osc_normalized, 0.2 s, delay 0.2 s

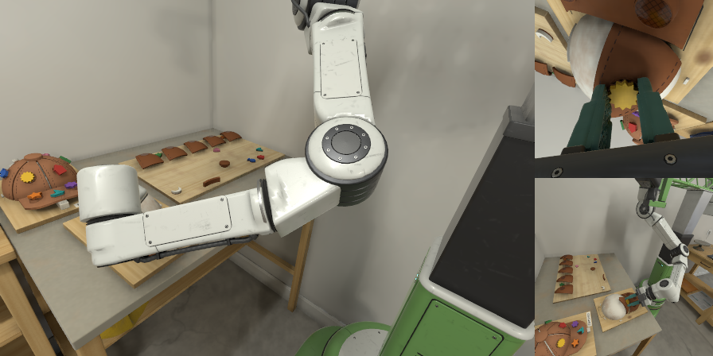R 535 364 941, 68 -31 -66, -14 84 -53, 29. Base. Camera 16 553 1304, 53 -71 -47, -77 -63 8

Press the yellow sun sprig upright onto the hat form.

[-0.006, 0.000, -0.016, 0.000, 0.000, 0.000, 1.00, 0.000, 0.000, 0.000]
